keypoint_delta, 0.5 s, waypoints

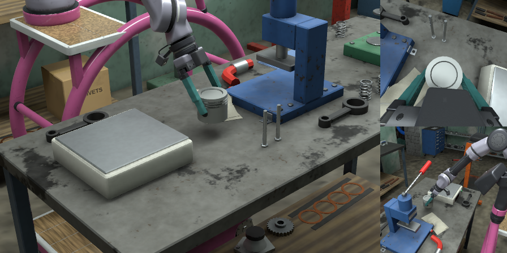R 31 674 1424, 42 86 -30, -59 0 -81, 76. Camera 756, -2 46 89, 100 3 0

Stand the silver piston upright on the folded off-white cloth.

R487492661495500506520500513
